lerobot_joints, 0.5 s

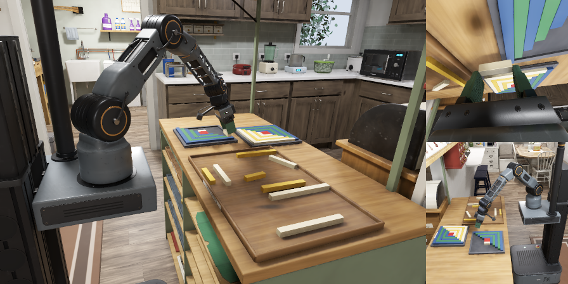R joints -33 40 91 -23 34 55, 566 275 80, 35 -2 -94, 6 100 0, 57. Torso joints 512. Base. Camera 103 -757 435, 33 88 -35, 94 -35 2
{"j1.pos": -33.4, "j2.pos": 39.9, "j3.pos": 90.9, "j4.pos": -23.3, "j5.pos": 33.9, "j6.pos": 54.5, "grip.pos": 60, "t1.pos": 511.5, "forward.pos": 0.0, "left.pos": 0.0, "turn_left.pos": 0.0}

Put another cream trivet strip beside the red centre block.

{"j1.pos": -44.8, "j2.pos": 49.4, "j3.pos": 74.0, "j4.pos": -22.8, "j5.pos": 44.0, "j6.pos": 61.7, "grip.pos": 50, "t1.pos": 511.5, "forward.pos": 0.0, "left.pos": 0.0, "turn_left.pos": 0.0}
